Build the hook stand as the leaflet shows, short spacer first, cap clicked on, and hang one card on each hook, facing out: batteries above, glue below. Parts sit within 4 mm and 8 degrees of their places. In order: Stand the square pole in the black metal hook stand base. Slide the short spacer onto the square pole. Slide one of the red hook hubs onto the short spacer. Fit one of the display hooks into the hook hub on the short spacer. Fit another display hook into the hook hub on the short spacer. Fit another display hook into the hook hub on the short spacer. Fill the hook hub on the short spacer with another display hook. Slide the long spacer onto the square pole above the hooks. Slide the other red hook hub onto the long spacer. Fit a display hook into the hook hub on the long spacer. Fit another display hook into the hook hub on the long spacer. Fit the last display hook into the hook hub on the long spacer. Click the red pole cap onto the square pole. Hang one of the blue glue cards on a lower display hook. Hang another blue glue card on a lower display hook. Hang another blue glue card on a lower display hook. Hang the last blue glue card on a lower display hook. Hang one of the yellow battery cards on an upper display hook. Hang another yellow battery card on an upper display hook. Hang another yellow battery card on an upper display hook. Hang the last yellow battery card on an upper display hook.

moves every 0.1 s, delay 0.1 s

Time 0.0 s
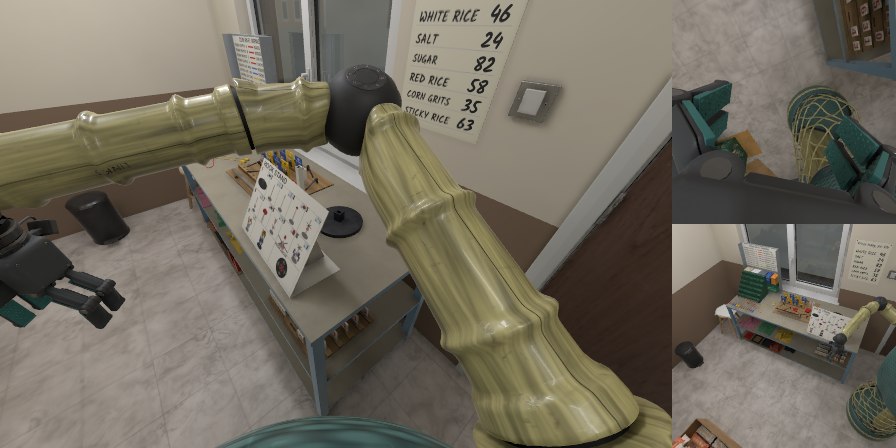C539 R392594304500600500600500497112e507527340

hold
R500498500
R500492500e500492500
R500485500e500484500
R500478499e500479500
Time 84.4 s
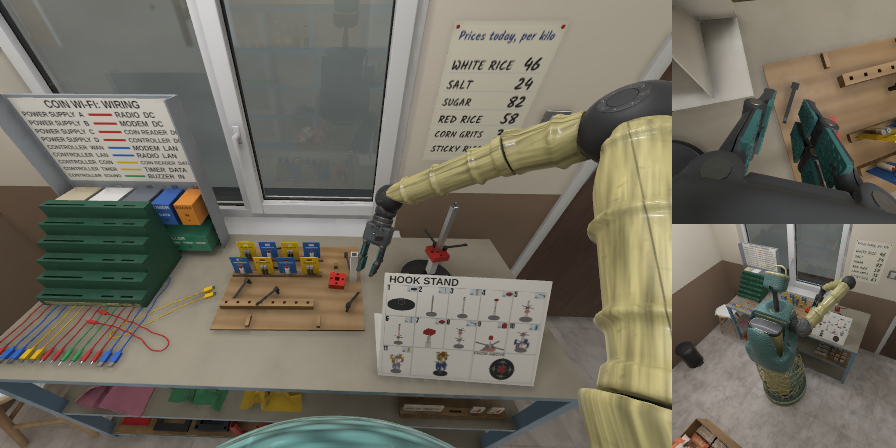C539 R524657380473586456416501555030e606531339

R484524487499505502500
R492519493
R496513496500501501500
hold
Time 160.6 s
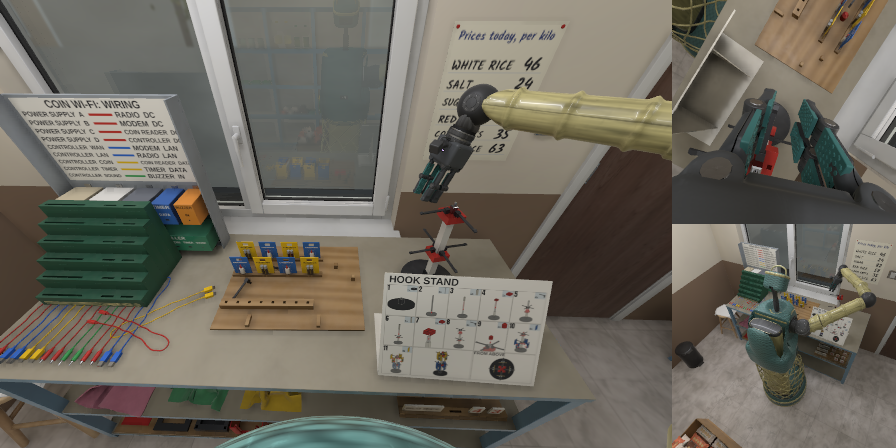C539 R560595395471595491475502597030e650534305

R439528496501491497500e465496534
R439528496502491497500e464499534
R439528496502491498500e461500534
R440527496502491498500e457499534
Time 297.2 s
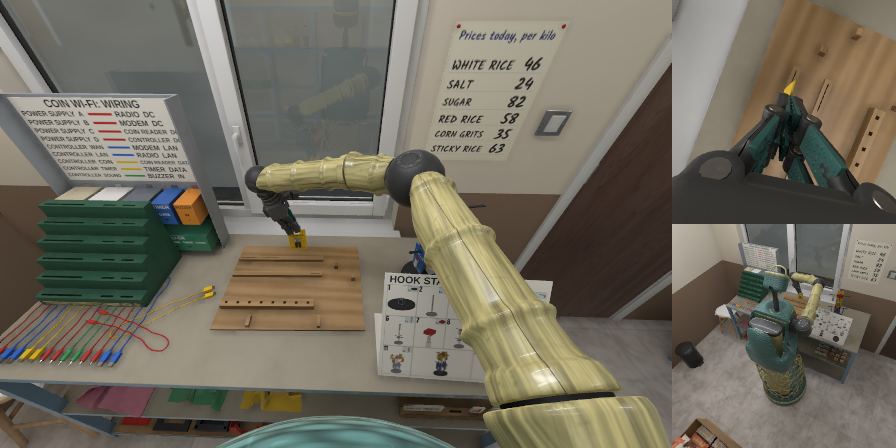C539 R463650424535593509512505401001e539563359

R563475508499479500500e567474496
R562476507499479500500e565476492
R562475508499479500500e564478488
R563475508499479500500e565481484
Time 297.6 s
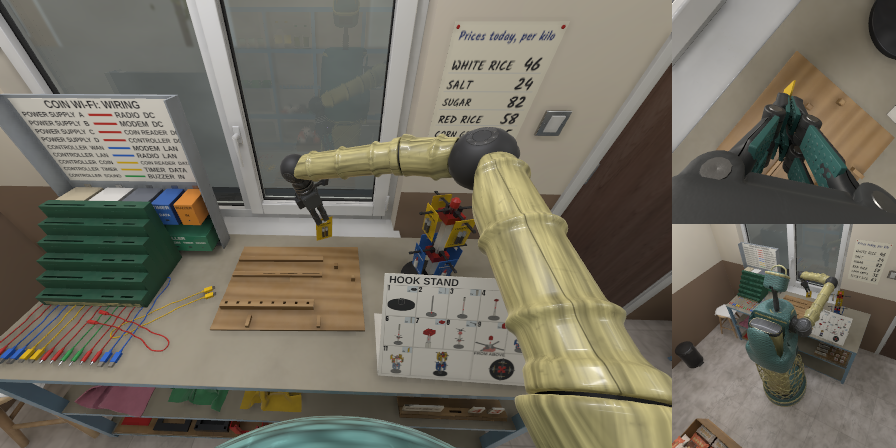C539 R490639427530594518543504410001e568552357

R563475508499479500500e564485481
R562475508500479499500e562488478
R563475508500479499500e560491476
R563475508499479499500e558492473
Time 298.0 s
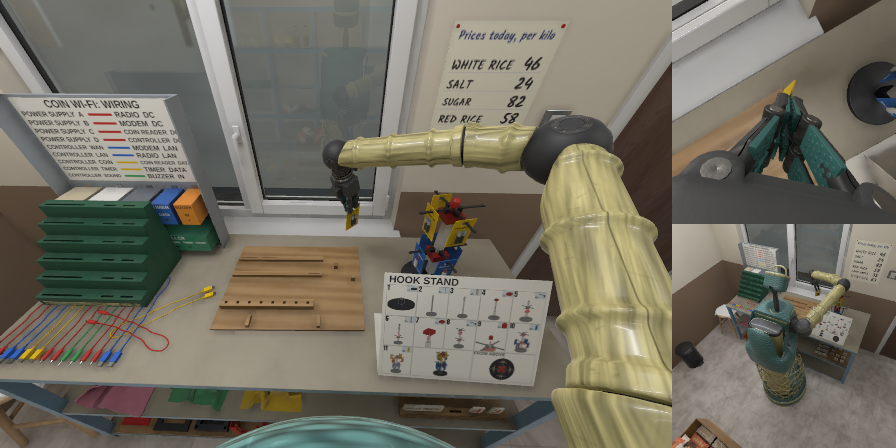C539 R518628430523594526569503428001e596545348

R562476508500479500500e555494471
R562476508500479500500e553497469
R563475508500479499500e550501469
R562474507500479499500e546504469
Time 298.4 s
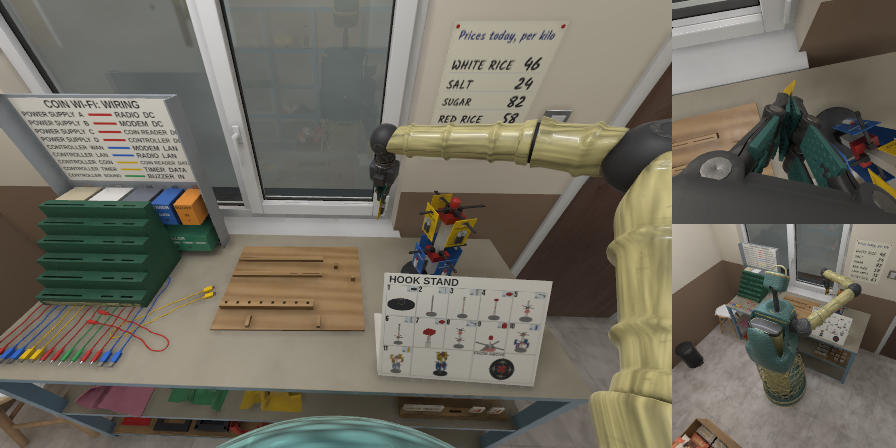C539 R545618434514594531589502454001e621543335

R562475507500479499500e541503469
R562476508500479499500e537505470
R561475508500479499500e533507472
R562475507500480499500e529508474
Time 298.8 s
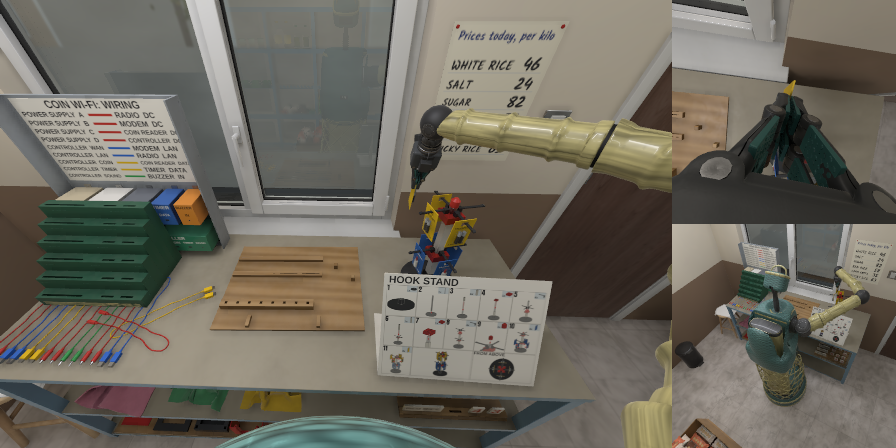C539 R573607437504594533599502485001e639544322

R562476503500480499500e526507475
R560478496500481499500e526506472
R552484477501486499500e531507464
R544489458501492499500e537510453
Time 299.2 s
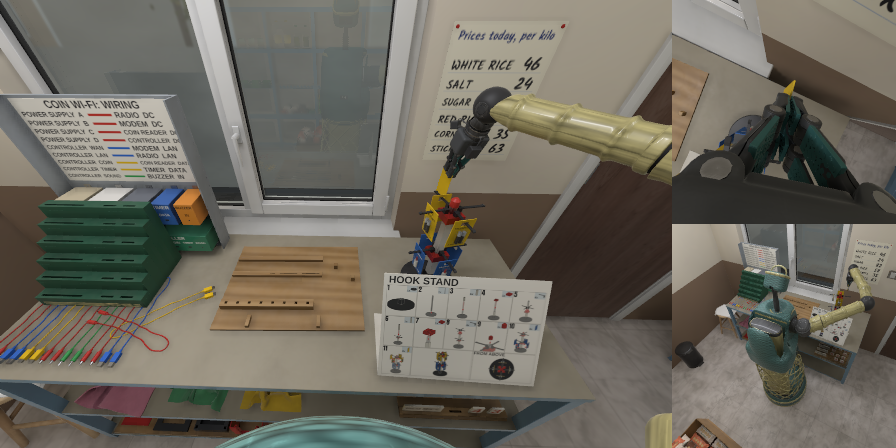C539 R600598436494594533599501514001e652548309

R536494446500496499500e537512448
R530498441e534513446
R524502445e529514449
R519504452e523515456
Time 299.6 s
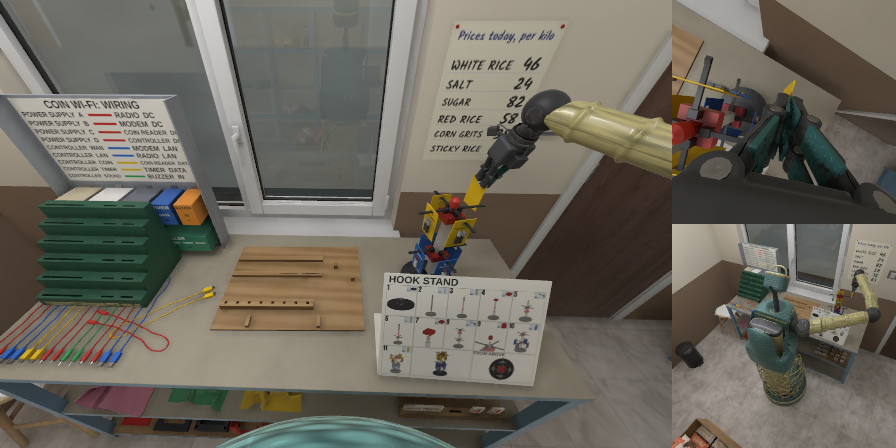C539 R615596413493594534598500519001e667553287

R511511465
R502519479
R497519490
R496514496
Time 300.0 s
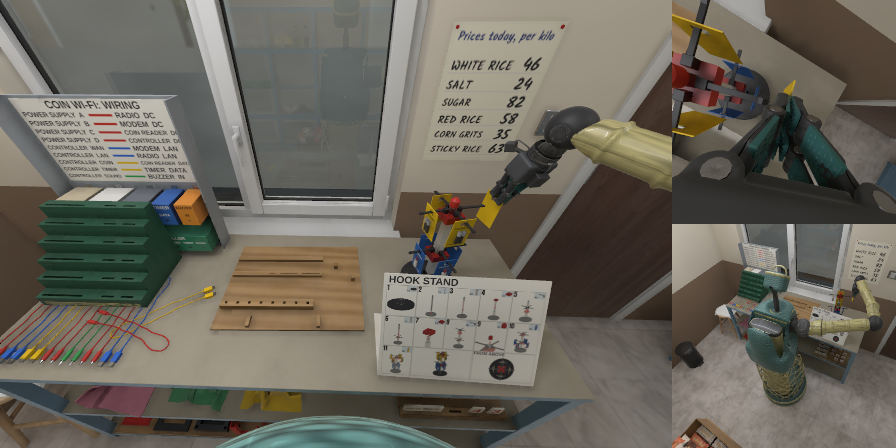C539 R619602399493594533598500519001e675559273

hold
R498501499
hold
hold
hold
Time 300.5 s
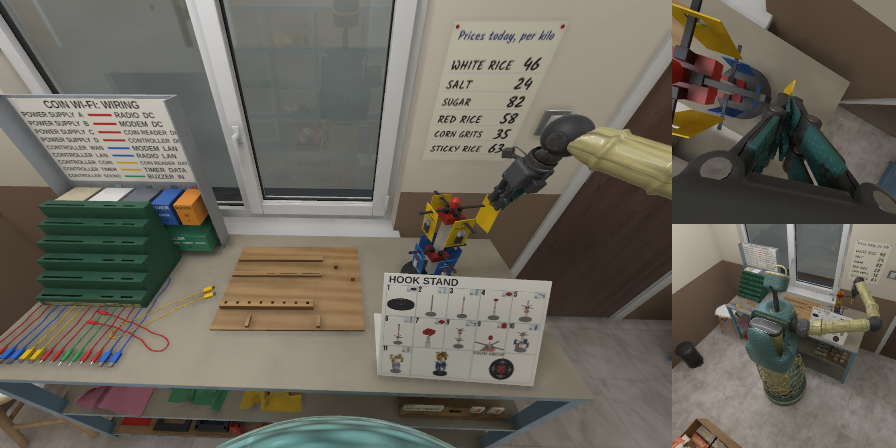C539 R619604399493594532598501519001e675560272

R499499500
hold
R498499501
hold
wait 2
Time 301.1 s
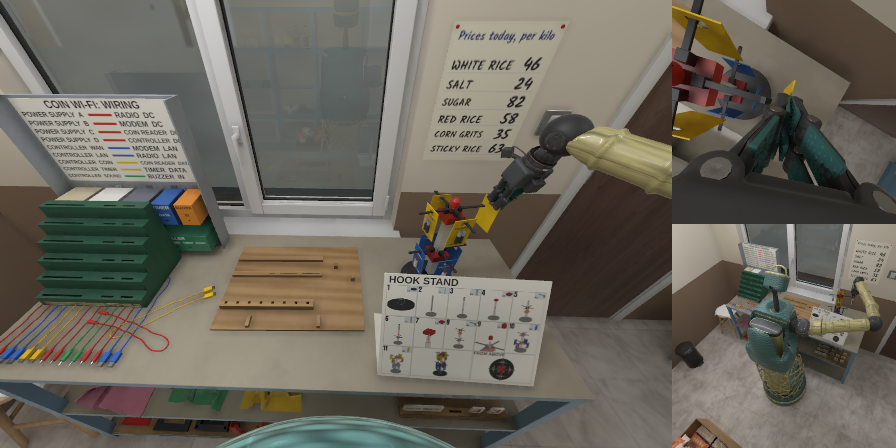C539 R619604399493594532598500519001e675559272

R496502499502501500500
R493504499503502501500
R488503498503502501500
R483501497
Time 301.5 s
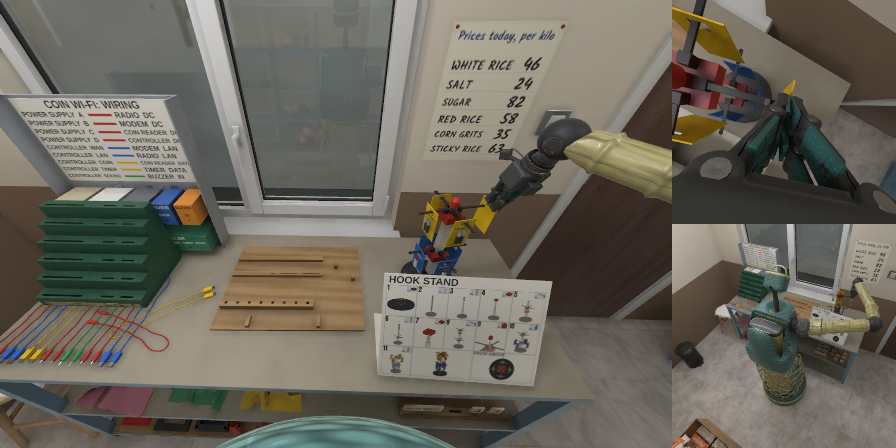C539 R616606399493593536599501517001e675560272

R480500496
R480499496
R480500496
R482501496e498501506
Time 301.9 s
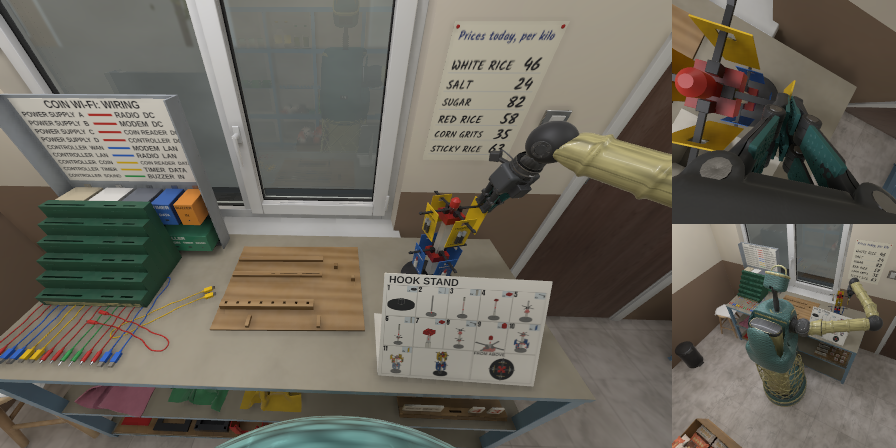C539 R609606397493593536599500517001e675559273

R487502498
R492503499
R496502499
hold
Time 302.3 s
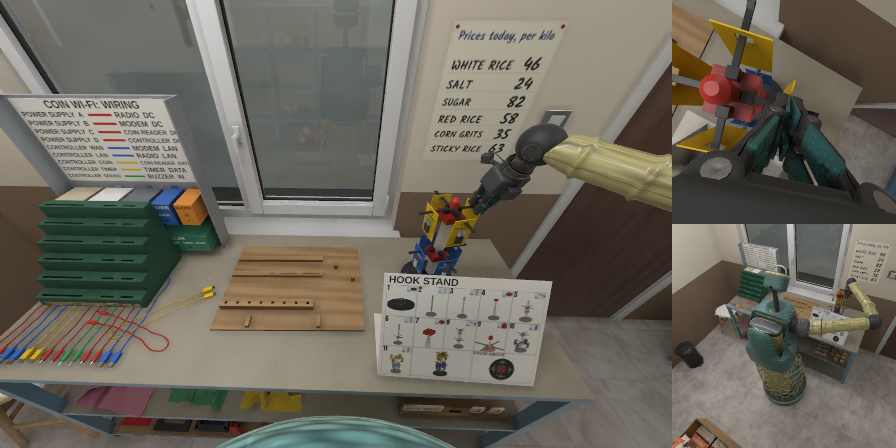C539 R604607397493593536599501517001e674559275

hold
hold
R499499500500500500510
R499499500500500500507
hold
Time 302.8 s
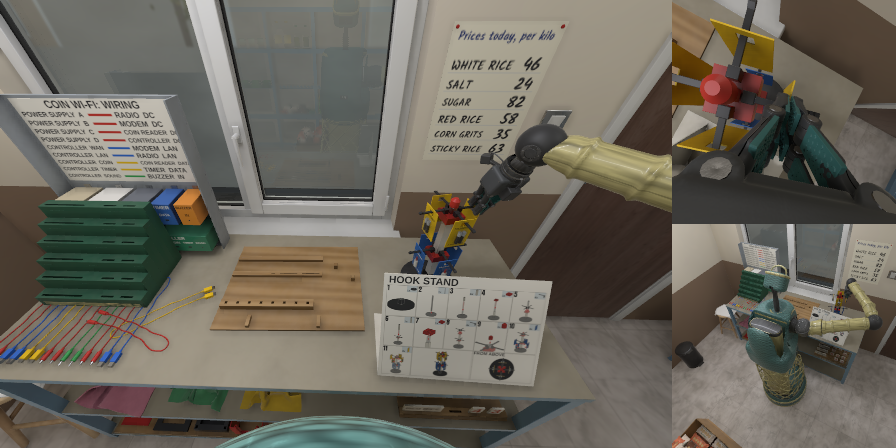C539 R604607397493593536599501517008e674559275

hold
hold
hold
hold
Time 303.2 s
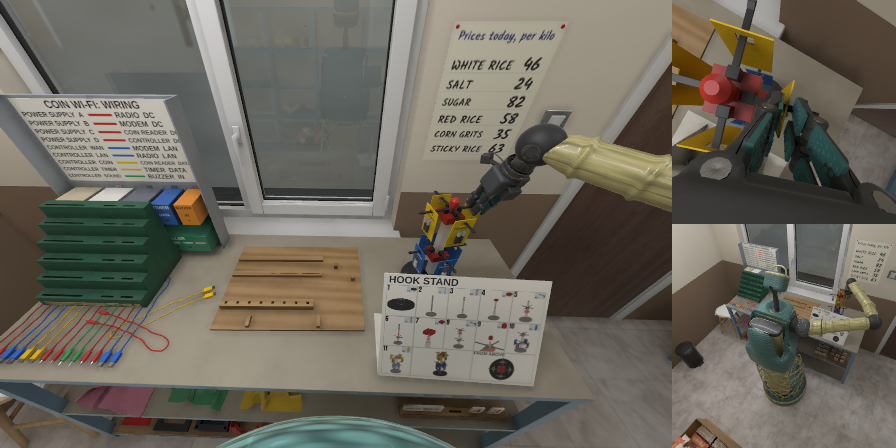C539 R604607397493593536599501517013e674559275

hold
R500501499
hold
hold
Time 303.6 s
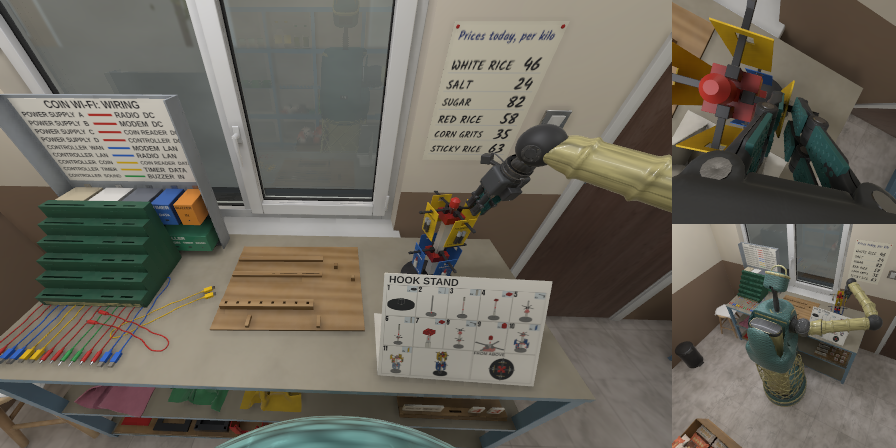C539 R604607396493593536599501517013e674559275

hold
hold
R499493497
R500484494
R501475490
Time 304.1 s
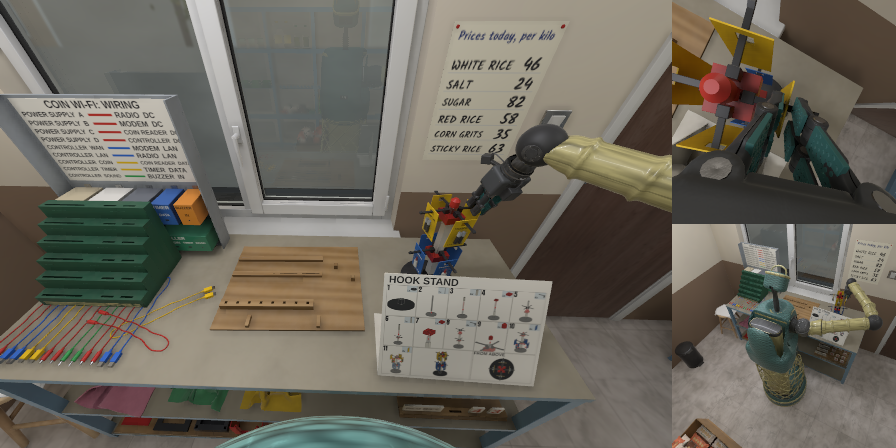C539 R604605396493593536599501517013e674558274

R503468487500500499540
R510462485500500499540
R517460484500500500540
R524463485500500500524
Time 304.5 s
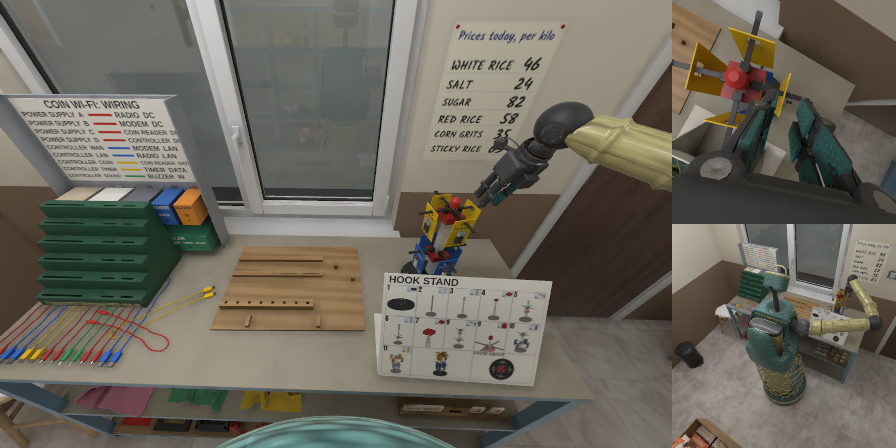C539 R606593391494593536599500517036e675557270

R527470487
R524478490e505507487
R519483492
R512488495
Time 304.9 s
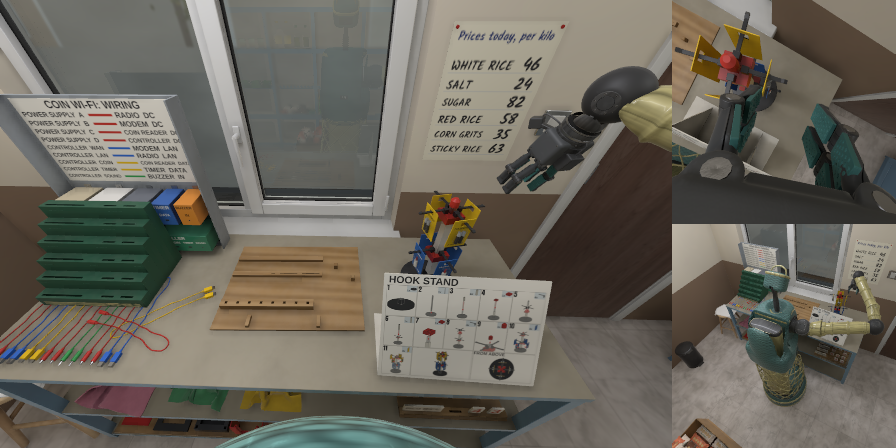C539 R617580385493593537599500517060e678558263

R507491497
R503495498
hold
hold
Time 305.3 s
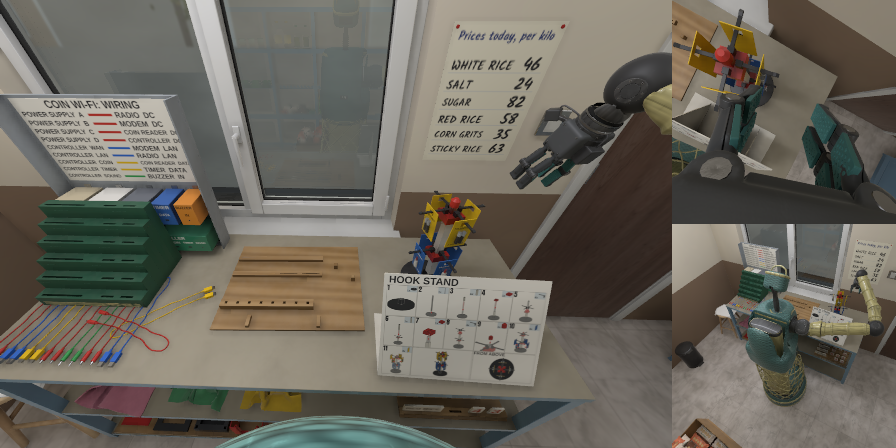C539 R621576383493593536599500517060e678558261

R499500500
hold
hold
hold
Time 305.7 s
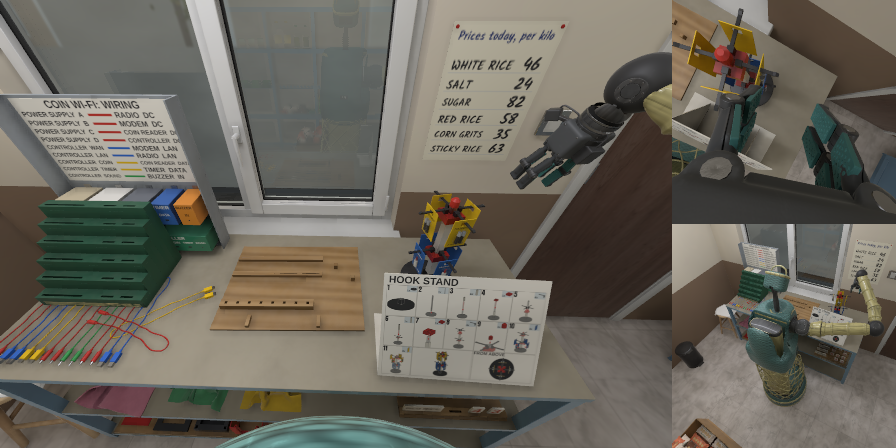C539 R621576383494593536599500517060e678558261

hold
hold
hold
hold
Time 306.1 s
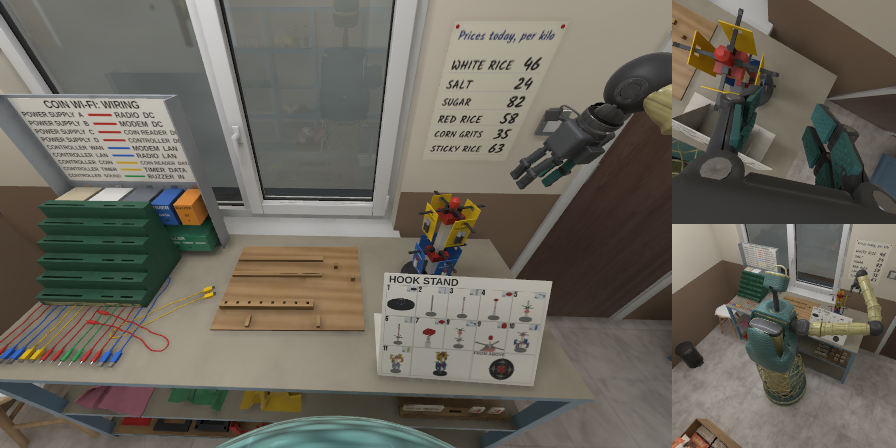C539 R621576383494593536599500517060e678558261

done
